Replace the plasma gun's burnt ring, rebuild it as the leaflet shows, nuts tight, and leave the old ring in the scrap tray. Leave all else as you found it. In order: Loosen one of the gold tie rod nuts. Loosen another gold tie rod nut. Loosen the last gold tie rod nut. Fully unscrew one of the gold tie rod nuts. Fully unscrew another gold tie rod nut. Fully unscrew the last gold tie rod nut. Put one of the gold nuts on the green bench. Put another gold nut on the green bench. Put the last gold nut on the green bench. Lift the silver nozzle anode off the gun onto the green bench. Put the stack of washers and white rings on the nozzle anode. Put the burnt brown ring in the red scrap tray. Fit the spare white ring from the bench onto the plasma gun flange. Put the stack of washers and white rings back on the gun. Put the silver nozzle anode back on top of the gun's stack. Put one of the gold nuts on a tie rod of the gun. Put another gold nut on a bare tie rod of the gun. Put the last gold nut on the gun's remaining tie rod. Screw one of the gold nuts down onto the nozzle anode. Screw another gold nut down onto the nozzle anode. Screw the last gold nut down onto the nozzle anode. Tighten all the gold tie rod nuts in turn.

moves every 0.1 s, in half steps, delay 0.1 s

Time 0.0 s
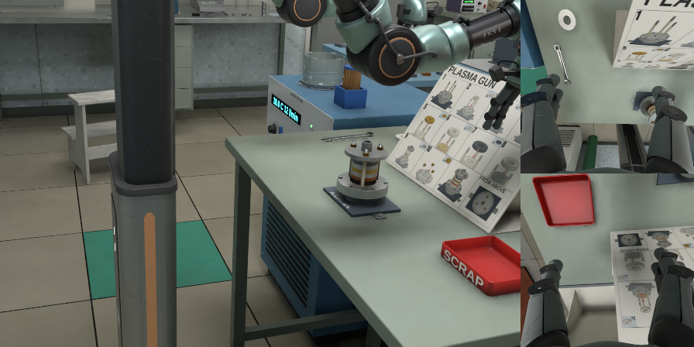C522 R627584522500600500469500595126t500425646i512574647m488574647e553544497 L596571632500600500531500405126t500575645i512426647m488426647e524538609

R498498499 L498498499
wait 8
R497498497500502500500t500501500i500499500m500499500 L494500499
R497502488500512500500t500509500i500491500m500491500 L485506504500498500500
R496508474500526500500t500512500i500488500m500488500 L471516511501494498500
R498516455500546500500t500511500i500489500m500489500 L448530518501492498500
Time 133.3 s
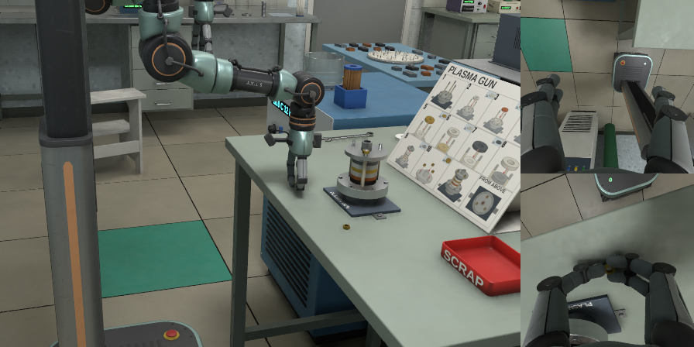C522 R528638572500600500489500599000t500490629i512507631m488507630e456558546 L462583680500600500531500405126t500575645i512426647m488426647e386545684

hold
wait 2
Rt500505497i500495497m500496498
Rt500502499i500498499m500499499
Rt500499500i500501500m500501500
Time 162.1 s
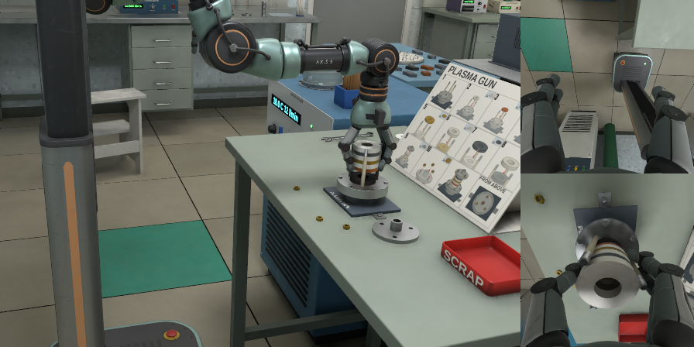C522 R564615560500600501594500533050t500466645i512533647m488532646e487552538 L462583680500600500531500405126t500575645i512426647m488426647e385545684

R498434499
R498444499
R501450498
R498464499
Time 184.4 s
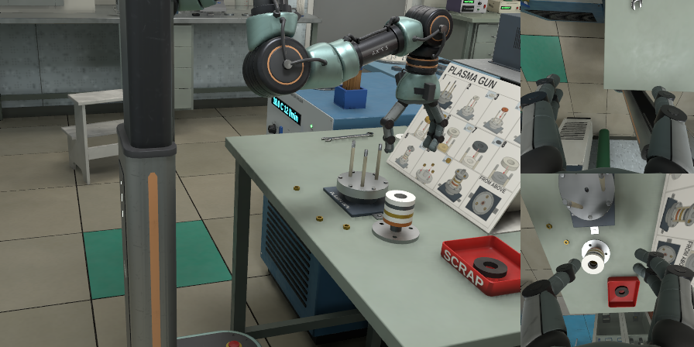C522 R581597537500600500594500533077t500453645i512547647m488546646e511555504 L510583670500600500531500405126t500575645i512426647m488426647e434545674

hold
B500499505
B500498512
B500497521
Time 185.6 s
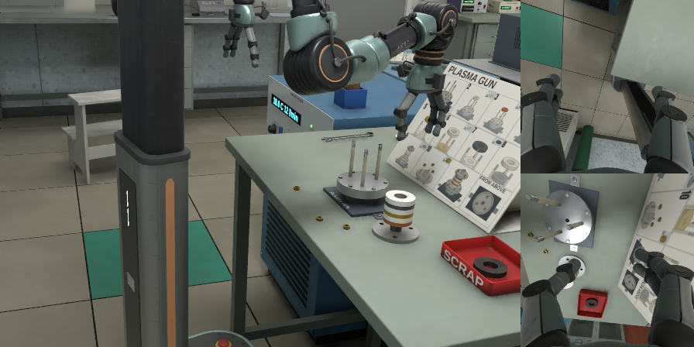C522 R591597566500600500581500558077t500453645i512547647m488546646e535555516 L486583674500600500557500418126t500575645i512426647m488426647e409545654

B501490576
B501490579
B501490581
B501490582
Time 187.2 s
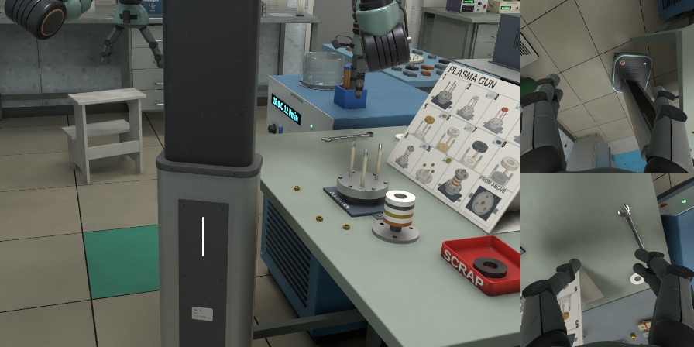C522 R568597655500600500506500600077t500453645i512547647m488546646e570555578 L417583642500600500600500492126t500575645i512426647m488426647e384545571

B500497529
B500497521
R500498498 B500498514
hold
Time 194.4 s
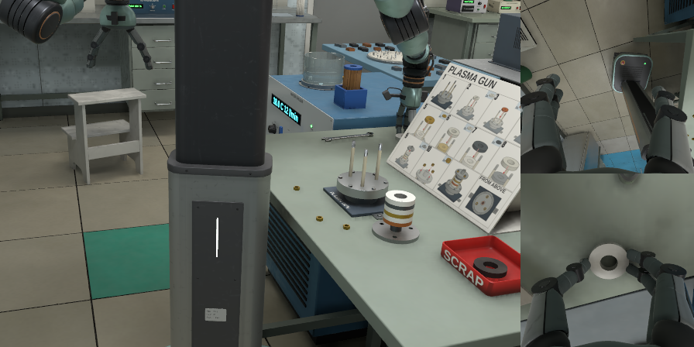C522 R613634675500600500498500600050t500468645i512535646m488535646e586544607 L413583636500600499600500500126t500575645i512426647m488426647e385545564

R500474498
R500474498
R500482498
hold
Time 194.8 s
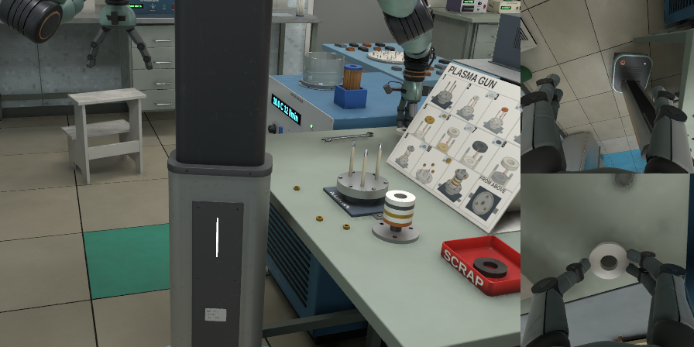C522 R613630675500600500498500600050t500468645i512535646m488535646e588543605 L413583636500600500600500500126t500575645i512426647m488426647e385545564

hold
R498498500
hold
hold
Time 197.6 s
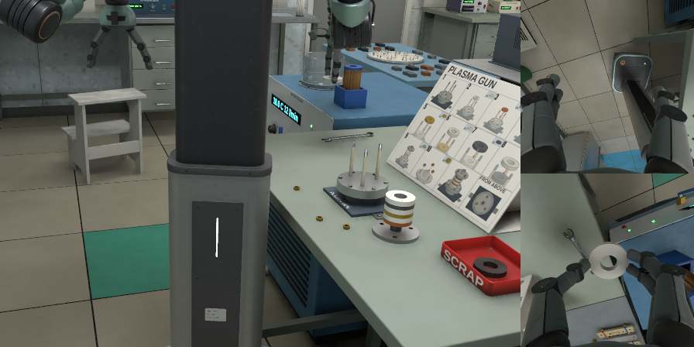C522 R558598694500600500498500600050t500468645i512534646m488535646e557552616 L413583636500600500600500500126t500575645i512426647m488426647e385545564

B500501499
B499503493
B498506484
B497510475
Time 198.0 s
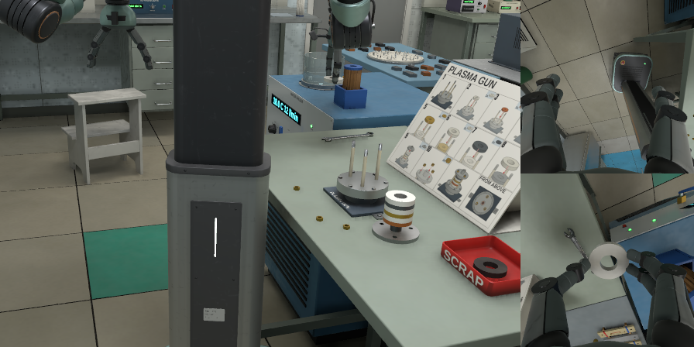C522 R560598692500600500500500600050t500468645i512534646m488535646e557552614 L413583637500600499600500498126t500575645i512426647m488426647e384545566

B496514467
B496516460
B495519453
B494522446
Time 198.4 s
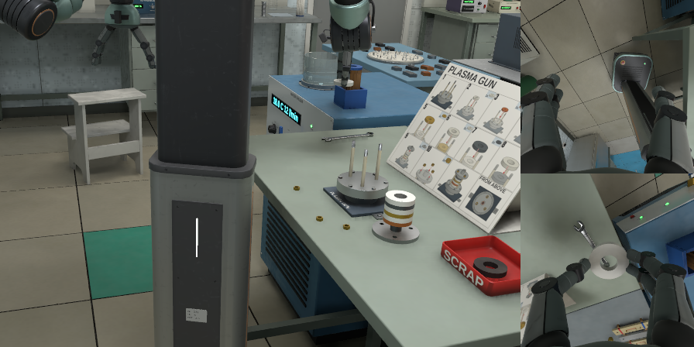C522 R567598681500600500512500599050t500468645i512534646m488535646e555552603 L415583643500600500599500486126t500575645i512426647m488426647e378545576

B494525440
B494528433
B493529429
B493531424
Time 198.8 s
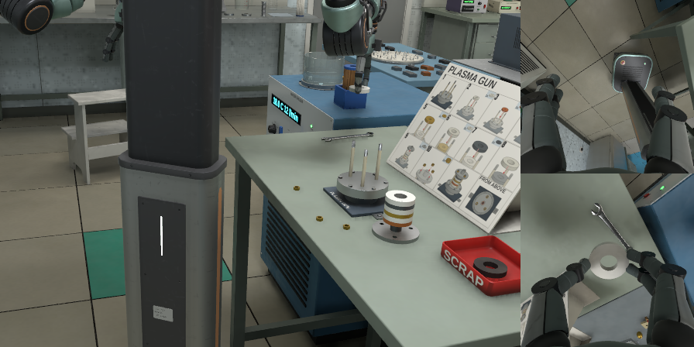C522 R575598664499600500528500596050t500468645i512534646m488535646e551552591 L419583652500600500595500470126t500575645i512426647m488426647e372545589

B493532423
B493533420
B492534417
B492534418
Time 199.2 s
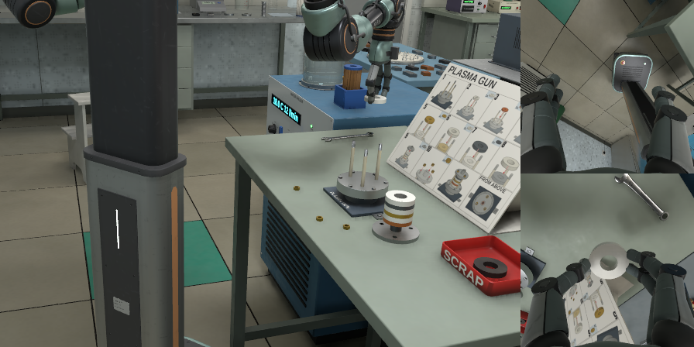C522 R581598633500600500553500585050t500468645i512534646m488535646e537552568 L428583664500600500584500445126t500575645i512426647m488426647e366545619

B492534418
B493534418
B493532421
B493532422
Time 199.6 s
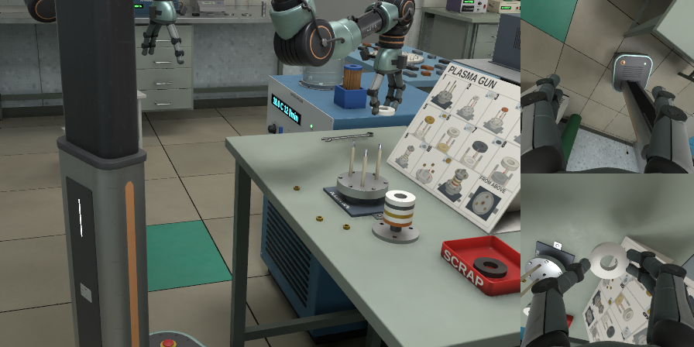C522 R580598605500600500572500569050t500468645i512534646m488535646e521552553 L439583673500600500568500426126t500575645i512426647m488426647e368545645

B493529428
B493528431
B494526436
B494524442
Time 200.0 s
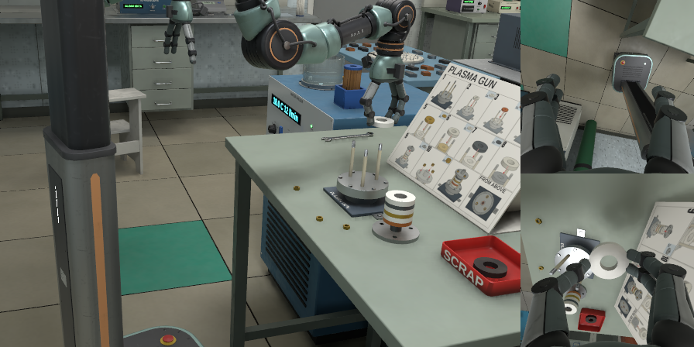C522 R573598583500600500585500553050t500468645i512534646m488535646e505552543 L449583678500600500551500414126t500575645i512426647m488426647e374545665

B495522448
B495518456
B496515463
B497512470
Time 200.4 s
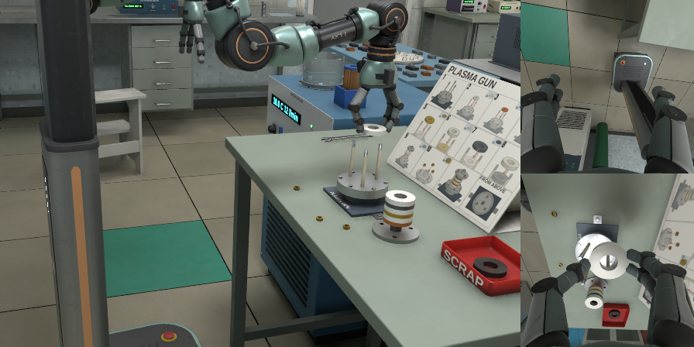C522 R566598568500600500591500540050t500468645i512534646m488535646e493552539 L457583680500600500538500408126t500575645i512426647m488426647e380545678

B498509479
B498505487
hold
hold
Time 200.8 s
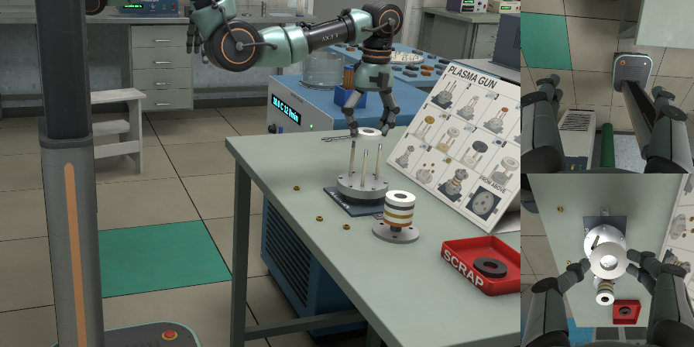C522 R564598564500600500593500536050t500468645i512534646m488535646e489552538 L459583681500600500534500406126t500575645i512426647m488426647e383545682

hold
hold
hold
R498498499
R497502492500502500500
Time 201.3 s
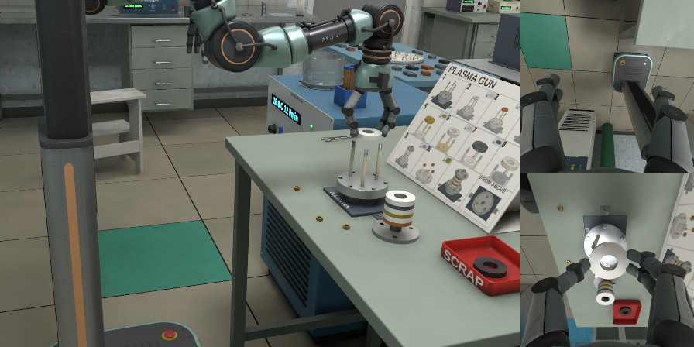C522 R564598564500600500593500536050t500468645i512534646m488535646e490552538 L459583680500600500534500406126t500575645i512426647m488426647e382545682

R497504483500504500500
R498506481500504500500
R500506482500504500500
R500504487
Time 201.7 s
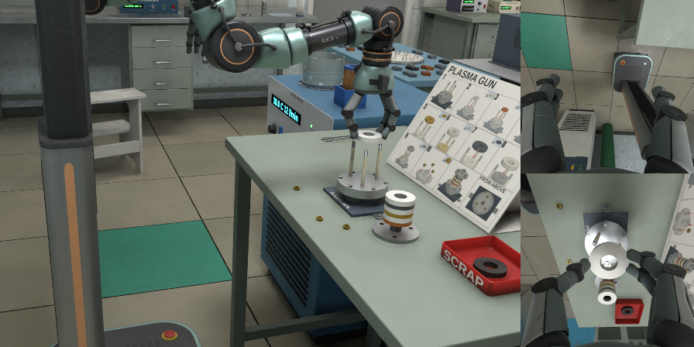C522 R564599562500600500594500534050t500468645i512534646m488535646e489552536 L459583680500600500534500406126t500575645i512426647m488426647e382545682

R498500495
hold
hold
hold
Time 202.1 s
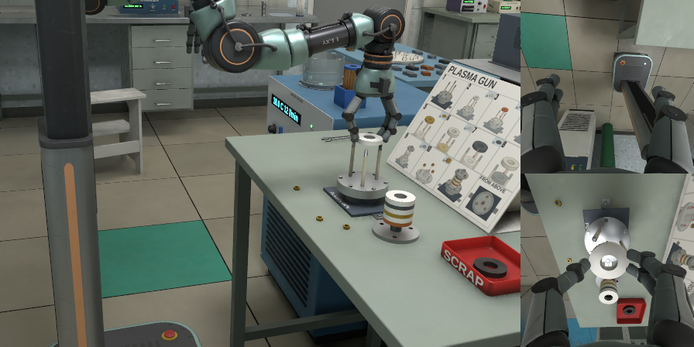C522 R564600560500600500594500533050t500468645i512534646m488535646e489552535 L459583680500600500534500406126t500575645i512426647m488426647e382545682

hold
R496500498
R497500496
hold
hold
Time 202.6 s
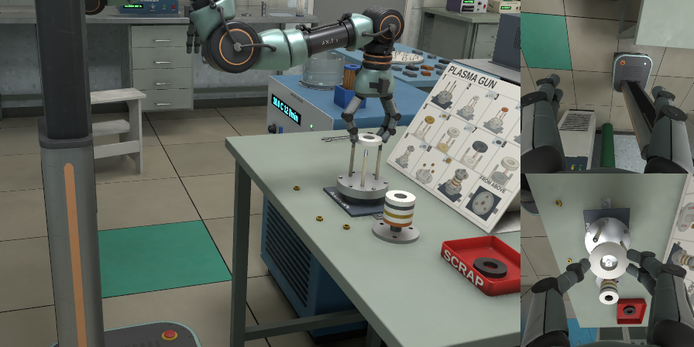C522 R564600560500600500594500533050t500468645i512534646m488535646e489552534 L459583680500600500534500406126t500575645i512426647m488426647e382545682

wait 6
R496502500501502498500
R495508502
R495512502
R498512499499500497500
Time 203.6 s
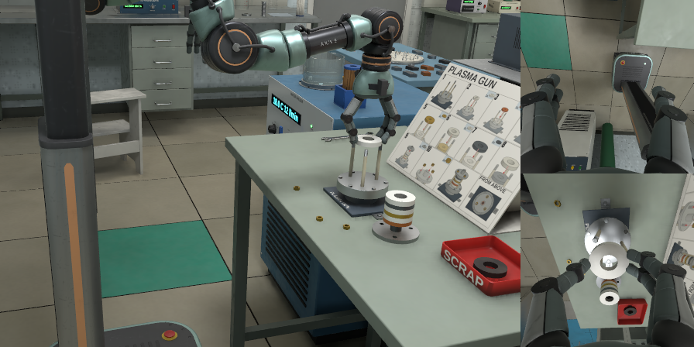C522 R563601560500600500595500533050t500468645i512534646m488535646e488552534 L459583680500600500534500406126t500575645i512426647m488426647e382545682

R498512499
R498512499
R498510499
R498508499
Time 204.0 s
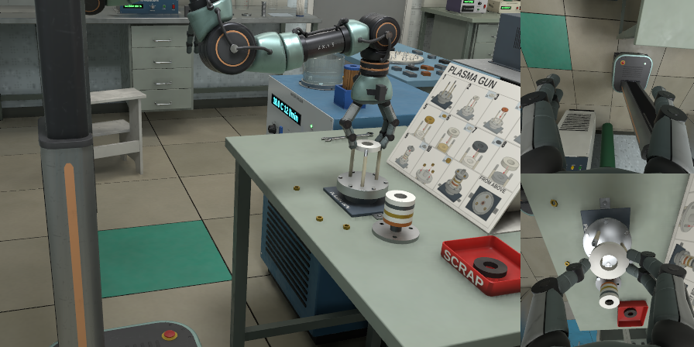C522 R563604560501600500595499533050t500468645i512534646m488535646e487553535 L459583680500600500534500406126t500575645i512426647m488426647e382545682

R499504497
hold
hold
R496500498
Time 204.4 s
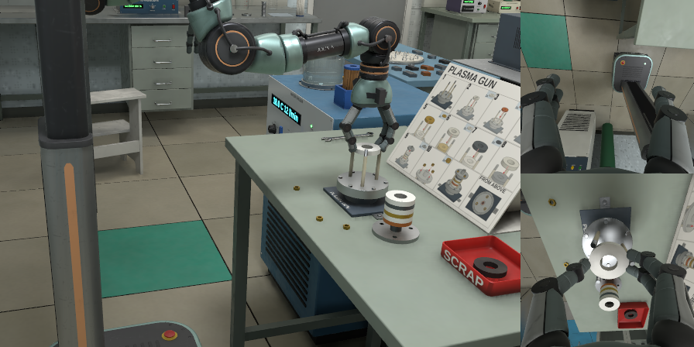C522 R563606560501600500595499533050t500468645i512534646m488535646e487553535 L459583680500600500534500406126t500575645i512426647m488426647e382545682

hold
hold
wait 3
R498500499
hold
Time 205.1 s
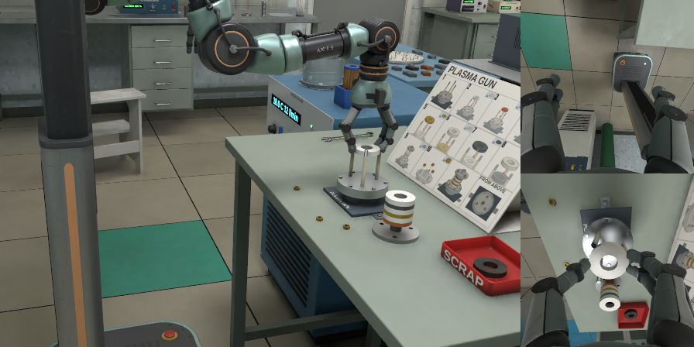C522 R563606560501600500595499533050t500468645i512534646m488535646e487553535 L459583680500600500534500406126t500575645i512426647m488426647e382545682

hold
hold
R498510499
R498524499
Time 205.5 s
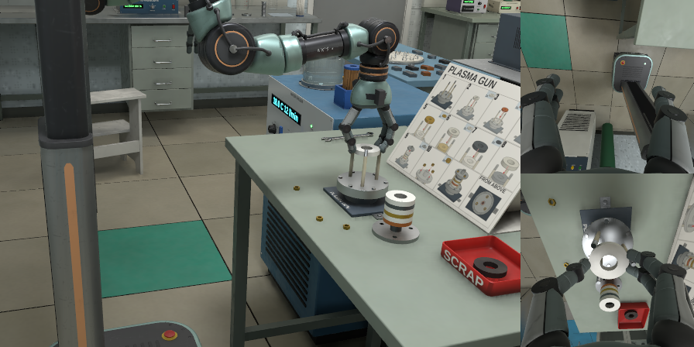C522 R563607560501600500595499533050t500468645i512534646m488535646e487553535 L459583680500600500534500406126t500575645i512426647m488426647e382545682

R498536499
R498540499
R498542499
R498540499
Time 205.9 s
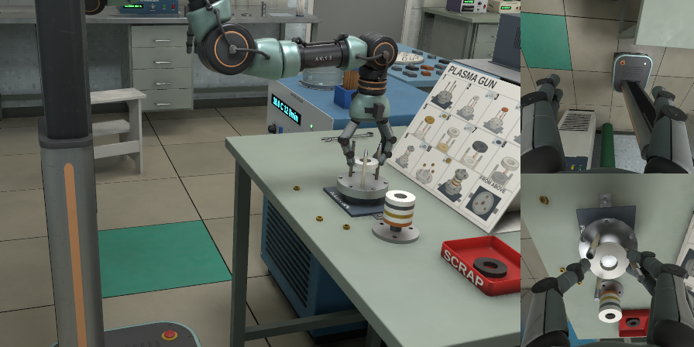C522 R563616560501600500595499533050t500468645i512534646m488535646e487553536 L459583680500600500534500406126t500575645i512426647m488426647e382545682

R498534499
R498526499
R498518499
R498512499
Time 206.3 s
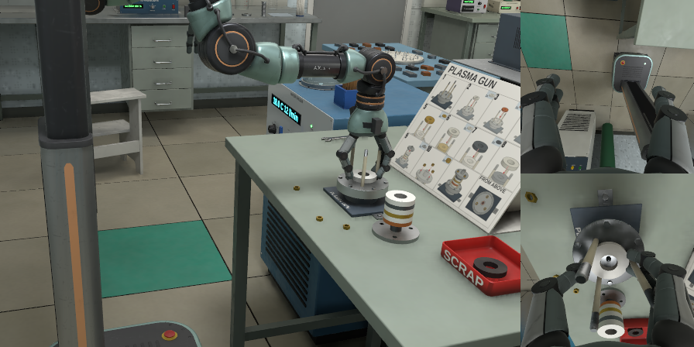C522 R563622560501600500595499532050t500468645i512534646m488535646e487553537 L459583680500600500534500406126t500575645i512426647m488426647e382545682

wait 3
Rt500511498i500491499m500490499
Rt500501500i500499500m500499500
Rt500498500i500501500m500501500
Rt500497500i500503500m500503500
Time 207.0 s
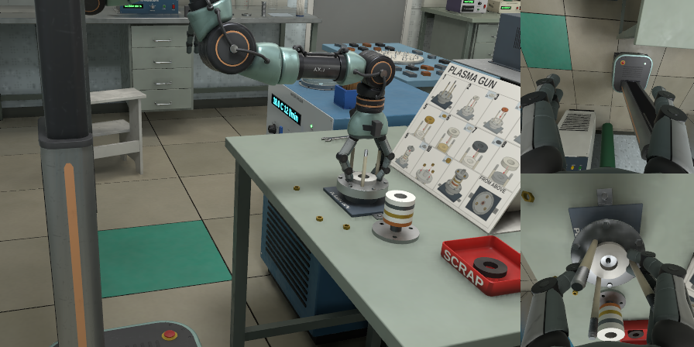C522 R563623560501600500595499532053t500466645i512536646m488536647e487553537 L459583680500600500534500406126t500575645i512426647m488426647e383545682

Rt500496500i500503500m500503500
Rt500490500i500508500m500508500
Rt500485500i500513500m500513500
Rt500484500i500513500m500513500
Rt500487500i500511500m500511500
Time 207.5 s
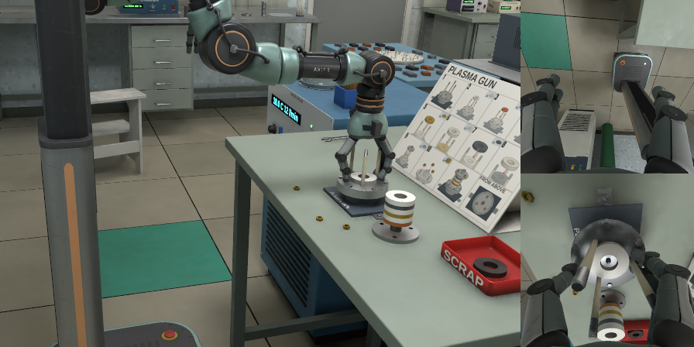C522 R563623560501600500595499532067t500458645i512543647m488543647e487553537 L459583680500600500534500406126t500575645i512426647m488426647e383545682

Rt500495500m500507499
Rt500502500
Rt500505500i500497500m500497500
Ri500495500m500494500
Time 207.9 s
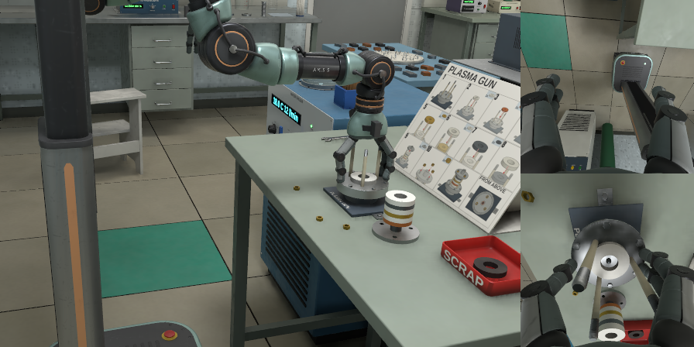C522 R563623560502600500595498532087t500449645i512552647m488553646e487553537 L459583680500600500534500406126t500575645i512426647m488426647e382545682

hold
R498488499i500498500m500498500
R500468500t500510500i500492500m500493500
R500440500501500503500t500520499i500485500m500485500
